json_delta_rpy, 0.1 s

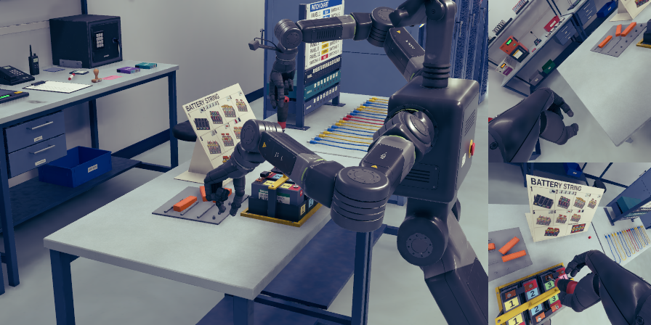R 497 -226 310, -19 25 -95, 58 -76 -31, 37, tips 15 21 124, 24 72 125, 7 74 126, -10 42 56, -22 42 51. L 366 372 201, 0 0 -100, -99 17 0, 6, tips 16 -32 124, 16 -62 126, 6 -43 74, -10 -40 66, -22 -39 59. Base. Camera -306 1658 792, 42 -85 -31, -90 -44 0

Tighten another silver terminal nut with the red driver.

{"right": {"rotation": {"roll": 0.1, "pitch": -0.3, "yaw": 11.9}, "ring": {"ring_x": 0.0, "ring_y": -1.0, "ring_z": 1.0}, "little": {"little_x": -0.1, "little_y": 0.0, "little_z": 1.1}}}
